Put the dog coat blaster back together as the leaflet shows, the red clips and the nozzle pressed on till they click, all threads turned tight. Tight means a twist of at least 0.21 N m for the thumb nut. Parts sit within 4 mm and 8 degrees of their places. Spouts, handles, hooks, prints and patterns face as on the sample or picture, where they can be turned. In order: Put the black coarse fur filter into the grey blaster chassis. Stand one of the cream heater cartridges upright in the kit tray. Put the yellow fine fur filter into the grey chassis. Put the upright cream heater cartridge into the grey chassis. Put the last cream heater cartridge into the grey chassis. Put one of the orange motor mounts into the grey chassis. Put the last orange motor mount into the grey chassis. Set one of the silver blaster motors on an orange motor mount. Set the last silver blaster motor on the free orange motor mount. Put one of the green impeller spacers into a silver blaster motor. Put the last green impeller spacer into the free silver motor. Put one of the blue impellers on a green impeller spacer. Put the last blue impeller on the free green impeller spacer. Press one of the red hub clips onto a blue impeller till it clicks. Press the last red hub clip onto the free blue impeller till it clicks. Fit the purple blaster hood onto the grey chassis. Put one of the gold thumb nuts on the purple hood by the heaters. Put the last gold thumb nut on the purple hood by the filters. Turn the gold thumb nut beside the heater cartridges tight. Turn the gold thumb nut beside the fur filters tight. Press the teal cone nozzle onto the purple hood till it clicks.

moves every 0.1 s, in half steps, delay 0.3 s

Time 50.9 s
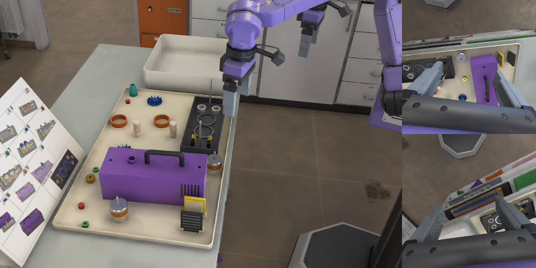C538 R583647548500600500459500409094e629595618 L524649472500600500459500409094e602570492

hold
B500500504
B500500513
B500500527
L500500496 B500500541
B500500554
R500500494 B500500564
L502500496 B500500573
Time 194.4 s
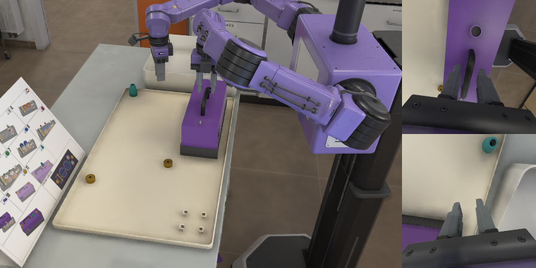C538 R466693572500600500473500596028e536623615 L506676533500600500599500487032e523607451

R518498366500468500500 L599512462e503482460
R520498366500468500500 L615528456
R520500366498468500500 L617550456
R520500366498468500500 L611566458
R518500366498468500500 L599580462
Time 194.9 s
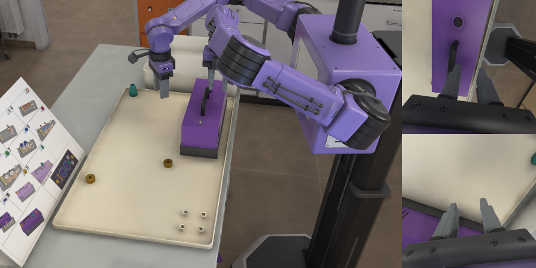C538 R470693545500600501452499587041e525621603 L519674528500600500599500487032e524604444

R518500366500466500500 L589582466
R518504366498468500500 L566568475
R520512368498468500500e464516405 L546546483
R518532376498470502500 L524524492
R516552386500472502500
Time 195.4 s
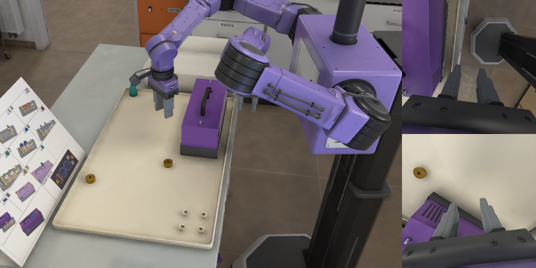C538 R474693517500600501432500573041e515621585 L541689519500600500599500487032e522608442

R514572408500478502500 L502502500
R509580432500484500500
R505568462498490500500
R502548484
R500524496
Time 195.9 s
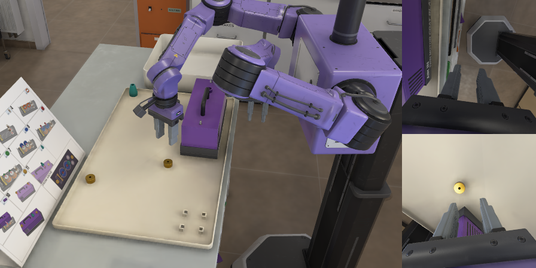C538 R478702493500600501419500558041e510628566 L545693518500600500599500487032e521609443

hold
hold
hold
R500514502
R502528502
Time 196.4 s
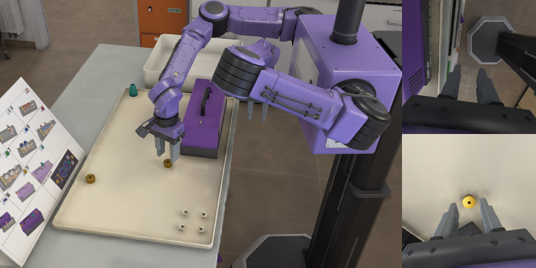C538 R478710489500600500417500556041e510631563 L545693518500600500599500487032e521609443

R502540504 L500500500
R502542502
R500530500
hold
hold
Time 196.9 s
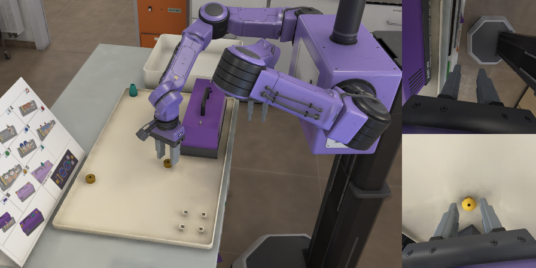C538 R478714490500600500417500556041e510634563 L545693518500600500599500487032e521609443

hold
R500500500500500500460
hold
hold
hold
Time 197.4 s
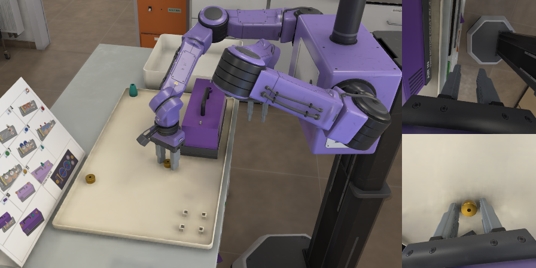C538 R478717489500600500417500556029e510635563 L545693518500600500599500487032e521609443

R500492500
R500478500
R500452500
R500420500
R504390504500498500500
R506370514500494500500
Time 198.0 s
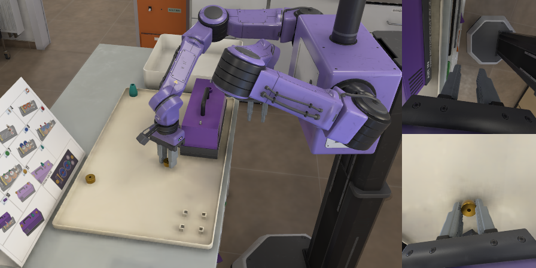C538 R478715489500600500417500556027e510634563 L545693518500600500599500487032e521609443

R515368532500484500500
R523372554500474500500
R533382575502466500500
R538394591502460498500
R544414599502454498500
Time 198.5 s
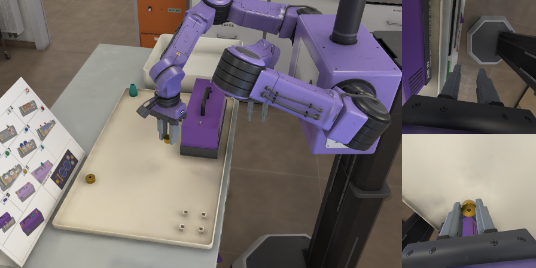C538 R480690494499600499413500549027e512620570 L545693518500600500599500487032e521609443

R546442605502450498500
R548468607502450498500
R546486609502450498500
R546496609500450498500
R546500609500448498500
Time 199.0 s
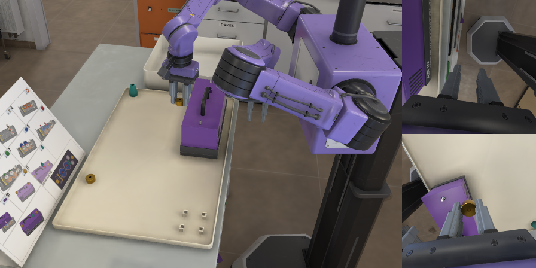C538 R489673514499600500402499519027e522609591 L545693518500600500599500487032e521609443

R548502609500448498500
R548500609502448500500
R548502609502450500500
R548500609502450500500
R546504609502450498500
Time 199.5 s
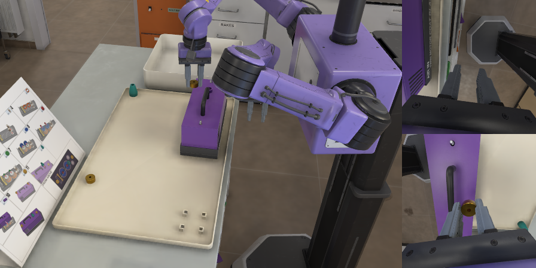C538 R498672537500600499402500483027e537611611 L545693518500600500599500487032e521609443

R546506607502450498500
R540514593502456498500
R533522571502466498500
R519522544502478498500
R510516522
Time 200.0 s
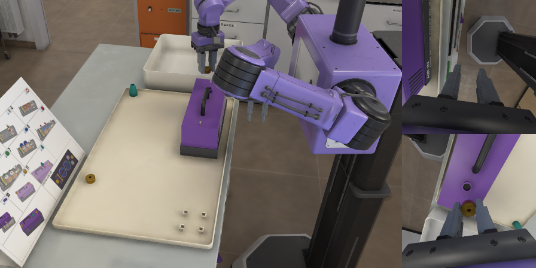C538 R508673559500600499414499449027e558620627 L545693518500600500599500487032e521609443

R502506508
R500502502500498500500
R500500500
hold
hold
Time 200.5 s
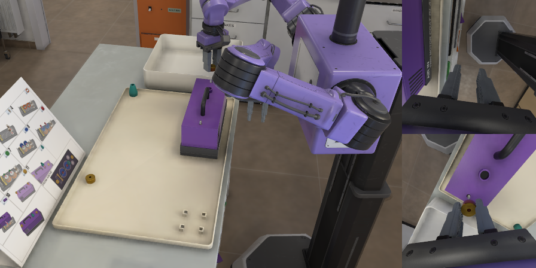C538 R510676565500600500419500441027e563625629 L545693518500600500599500487032e521609443

R500508500
R500518500
R502534500
R502544502
R502544502
R500540500
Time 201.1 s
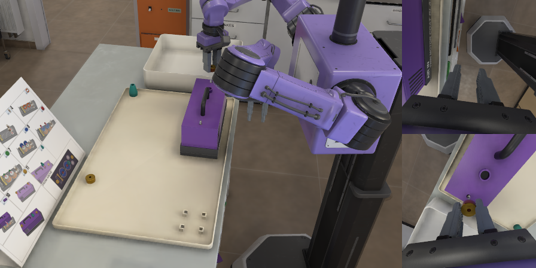C538 R510677565500600500419500441027e563626629 L545693518500600500599500487032e521609443

R500532500
R500526498
R500516500
hold
hold
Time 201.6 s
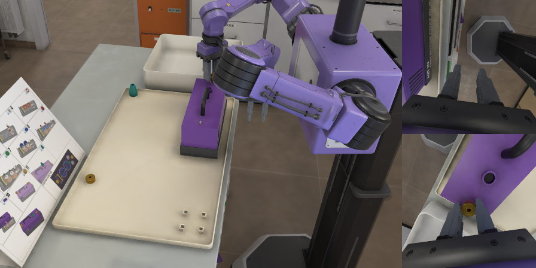C538 R510686565500600500419500441027e563628630 L545693518500600500599500487032e521609443

R502502500500500500512
hold
hold
hold
hold
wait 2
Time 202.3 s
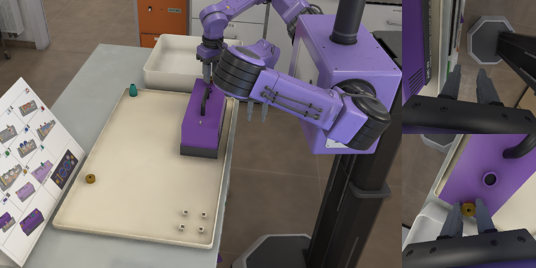C538 R510687565500600500419500441027e563628630 L545693518500600500599500487032e521609443

R498490500
R498478500
R500460500
R502450498
R500454498
R500468500
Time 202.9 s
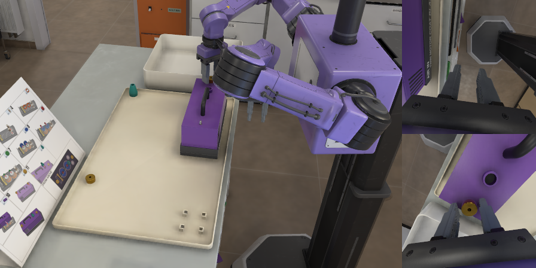C538 R510686565500600500419500441039e564628630 L545693518500600500599500487032e521609443

R500484500
hold
hold
hold
B500500499
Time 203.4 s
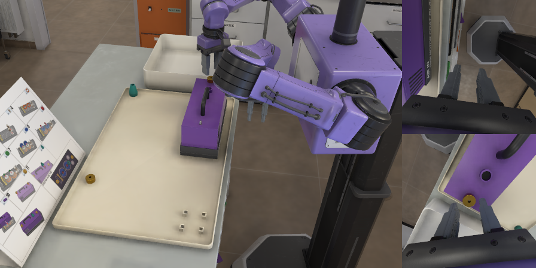C538 R510679565500600500419500441039e564626630 L545693518500600500599500487032e521609443

B500500492
B500500478
L500500500500502500500 B500500460
R502500504 L502500502 B500500444
L502500504 B500500433
B500500426
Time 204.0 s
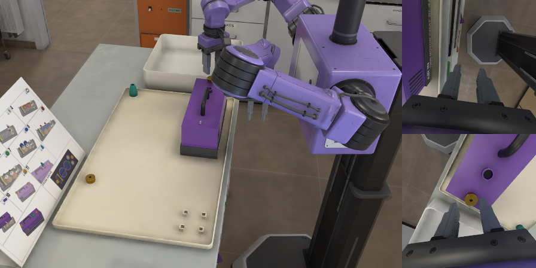C538 R512678568500600500417500444039e570626631 L546693520500600500599500484032e518609447

B500500423
R502500500 B500500424
B500500429
B500500439
R500498498 B500500452
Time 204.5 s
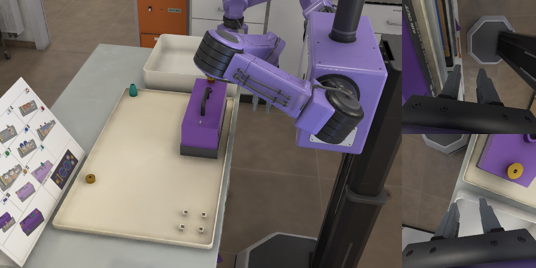C538 R532679588500600500406500465039e604627635 L553693533500600500592500460032e508609470

B500500468
R496498496 B500500485
R494500496 L498500496
hold
L498500498
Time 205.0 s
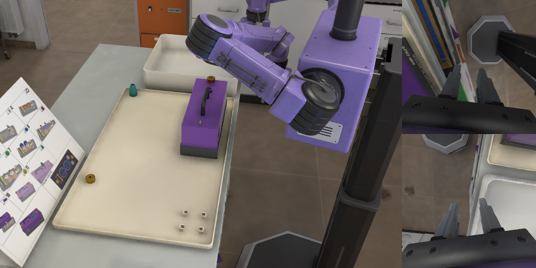C538 R548678599500600500402500481039e625627634 L559693542500600500583500445032e505609485

hold
hold
L484486492500492500500
L464470479500484500500
L437444465500474500500
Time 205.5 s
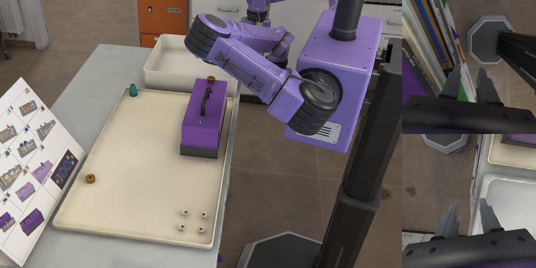C538 R548678599500600500402500481039e624626634 L559693541500600500583500445032e505609484

L417424456500466500500
L403414450500460500500
L397418446500456500500
L391436442500454500500
L387458440498452500510
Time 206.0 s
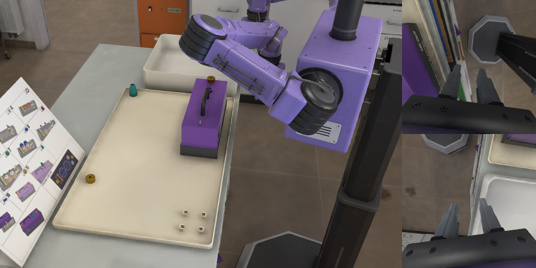C538 R548679599500600500402500481039e624626634 L549684536500600500591500458032e500604468

L383480438498450500500
L381492438498450500500
L379498438498450502500
L379500438498450502500
L381500438498448502500
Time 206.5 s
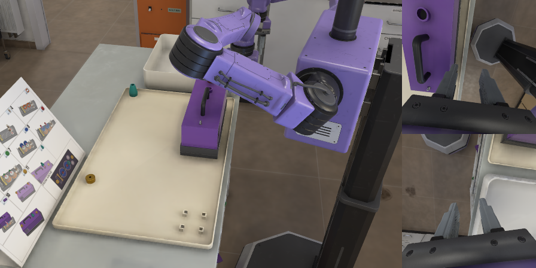C538 R548678599500600500402500481039e624626634 L526673524501600500600499491042e498603443

L381500438498448500500
L379500438500448500500
L379500438500450500500
L381502438498450502500
L381500438498450502500
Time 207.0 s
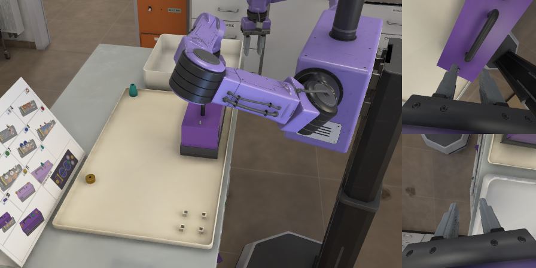C538 R548678599500600500402500481039e624626634 L501673511501600500596499528042e501606426

L381500438498450502500
L379500438498450502500
L379508438498450502500
L379516438498450502500
L383538440500450500500
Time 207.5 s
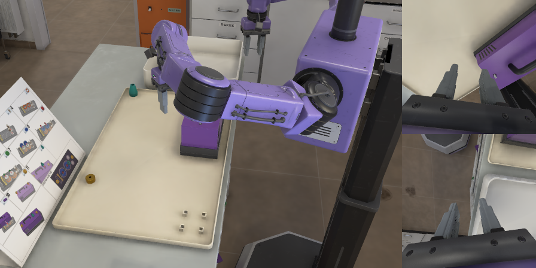C538 R548678599500600500402500481039e624626634 L476673498501600500580499560042e503609418

L389560442500452502500
L397584446500456502500
L403598450498460502500
L409606452498462502500
L411606454500462502500
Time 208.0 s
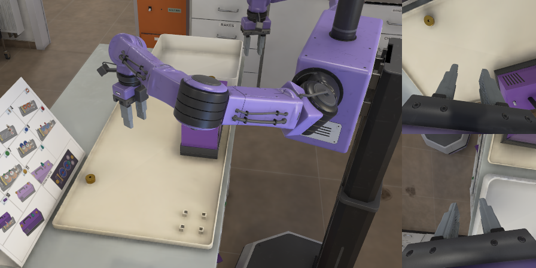C538 R548678599500600500402500481039e624626634 L452680485501600501554499584042e501614418

L409604454500462502500
L409596454500462502500
L423578461500468502500
L443556471500476502500
L468530485
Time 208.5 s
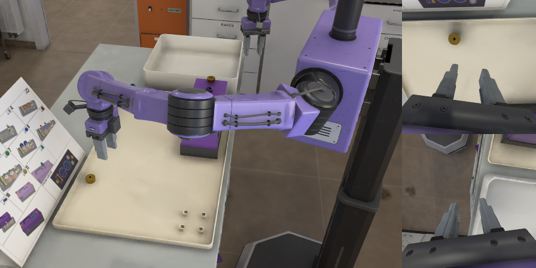C538 R548678599500600500402500481039e624626634 L435699476501600500531499595042e496623423

hold
hold
hold
hold
L498514500
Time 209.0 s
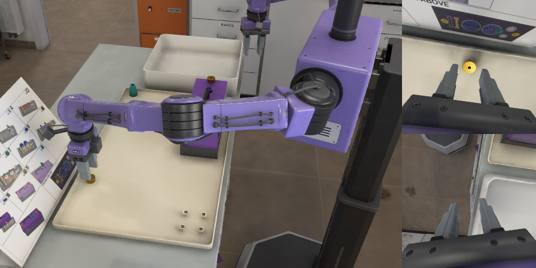C538 R548678599500600500402500481039e624626634 L423710470501600500515500599042e493630431

L498528500
L500542500
L500542502
L500530500
L500516500
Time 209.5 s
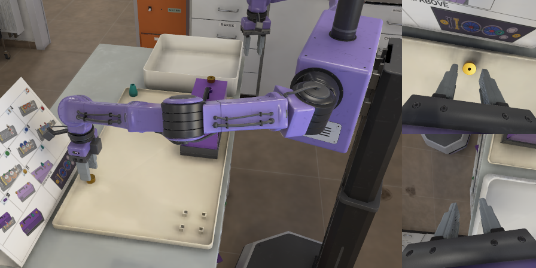C538 R548678599500600500402500481039e624626634 L423713470501600500515500599042e493632432

hold
hold
hold
L500500500500500500460
hold
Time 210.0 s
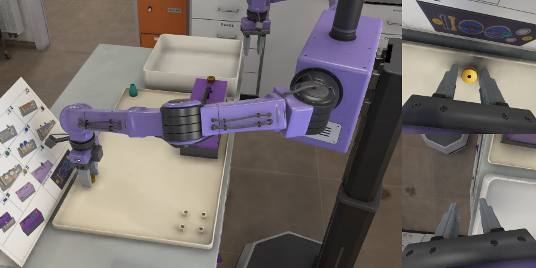C538 R548678599500600500402500481039e624626634 L423718470500600500515500599042e493634433

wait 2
L500492500
L502478500500498500500
L512454504500494500500
L532426513500486500500
L554402523500476500500
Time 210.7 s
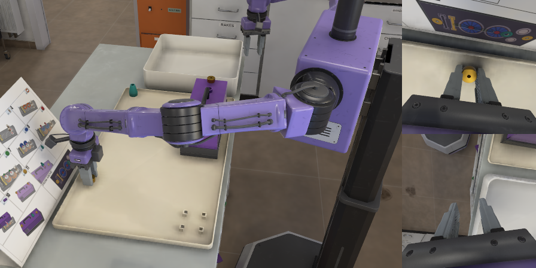C538 R548678599500600500402500481039e624626634 L423717470500600500515500599027e493634432

L573390531500468500500
L583386536500464498500
L587388538500462498500
L591390538500460498500
L595398540500458498500
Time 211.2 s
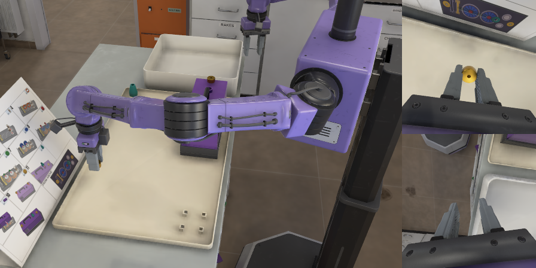C538 R548678599500600500402500481039e624626634 L432700474499600500501500600027e497622423

L603414542500456498500
L609436546500452498500
L613460548500450498500
L613480550500450498500
L613494548500450498500
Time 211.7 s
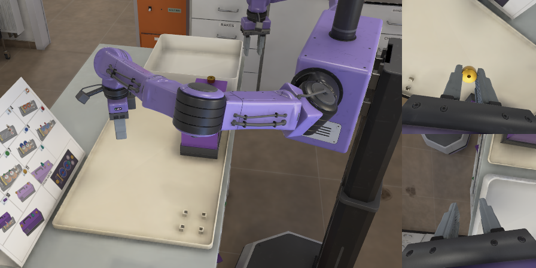C538 R548678599500600500402500481039e624626634 L452679482499600501472499596027e503614415

L615500548500450498500e498504502
L615500548500448498500
L617500548500448498500
L615500550500450498500
L613500548500450498500
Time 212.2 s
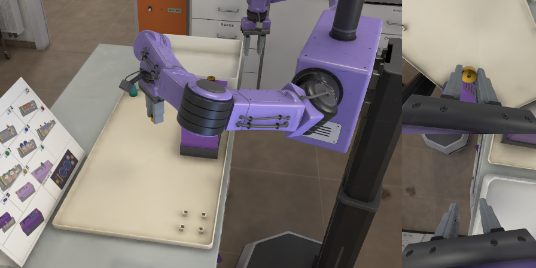C538 R548678599500600500402500481039e624626634 L475676493499600500439499579027e504613414

L599500544500456498500
L575500533502466498500
L548502521502480498500
L524502510
L510502502500496500500
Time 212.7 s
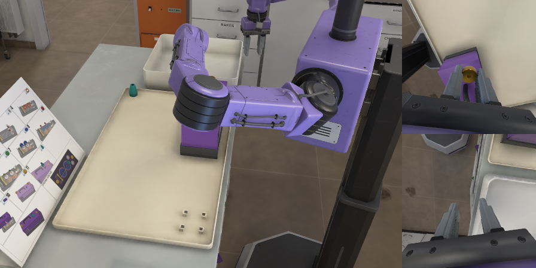C538 R548678599500600500402500481039e624626634 L498676502499600500415500553027e501611420

L502500500
hold
hold
L500506500
L500518500
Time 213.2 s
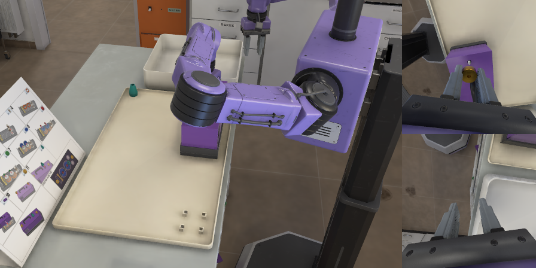C538 R548678599500600500402500481039e624626634 L502676504500600500412500548027e501611421

L500534500
L498544500
L500546500
L500540500
L502532500
L500526500
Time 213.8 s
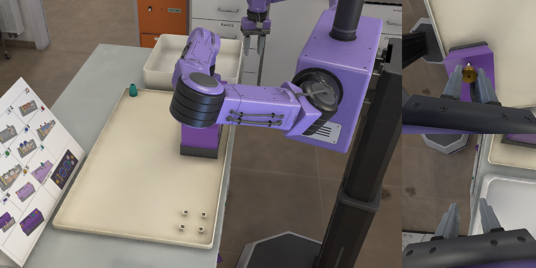C538 R548678599500600500402500481039e624626634 L502682504500600500412500548027e499614421

L500516500
L500508500
L500502500
hold
hold
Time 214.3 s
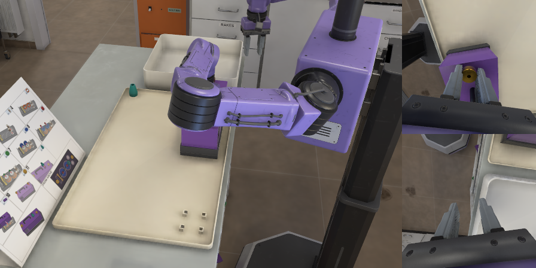C538 R548678599500600500402500481039e624626634 L502688504500600500412500548027e499616422

R492498494500496500500
R482498484500492500500
R463498467500482500500
R445500451500476500500
R427500435500466500500
R415500424500462500500
R408498416498458500500
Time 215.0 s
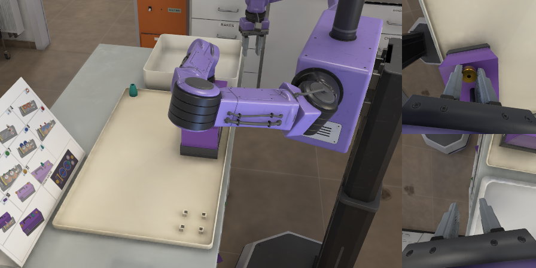C538 R544678595500600500403500476039e617621634 L502688504500600500412500548027e499616422

R406500414498456502500
R406500414498456502500
R407500418498456502500
R417500426500462502500
R429502439500468502500
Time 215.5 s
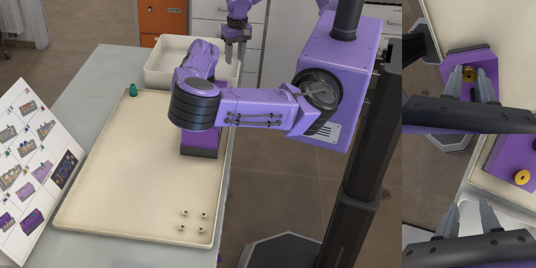C538 R527678579501600500414501450039e590609628 L502688504500600500412500548027e499616422

R451508455500478502500
R468512473498486502500
R484510488
hold
R498500498500498500500
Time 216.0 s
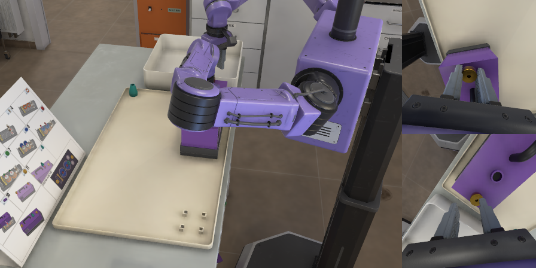C538 R511679566501600501428501430039e573607619 L502688504500600500412500548027e499616422

hold
R500500500
R500502502 L500502500500508500500
R500514502 L500502500500544500500
R498528502 L500502500500588500500
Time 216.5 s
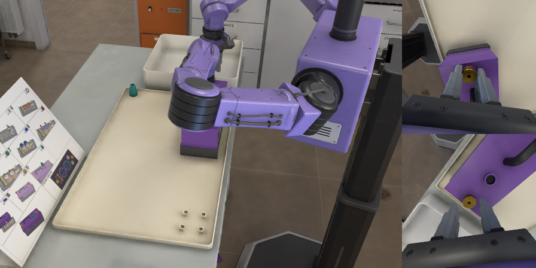C538 R510680565500600500430500429039e572607618 L502688504500600500412500548027e499616422

R498540500 L500502500500620500500
R498542500500496500500 L500502500500634500500
R500530500500470500500 L500502500500638500500
R500516500500438500500 L500502500500638500500
R500504500500414500500 L500502500500638500500
